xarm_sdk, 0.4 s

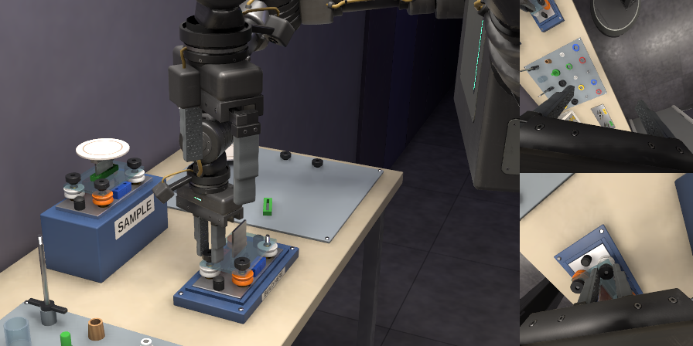R 515 -36 71, 0 0 -100, 83 -55 0, 25. L 420 360 400, 0 0 -100, -61 79 0, 110. Camera 268 1093 728, 13 -90 -41, -99 -15 1
right.set_servo_cartesian([515.1, -36.1, 70.8, -179.9, 0.2, 56.4])
right.set_gripper_position(191)
left.set_servo_cartesian([419.6, 359.8, 399.7, -179.8, -0.1, -142.3])
left.set_gripper_position(850)

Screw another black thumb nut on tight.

right.set_servo_cartesian([515.2, -35.8, 70.6, -179.9, 0.2, 2.4])
right.set_gripper_position(118)
left.set_servo_cartesian([419.6, 359.6, 399.7, -179.8, -0.1, -142.3])
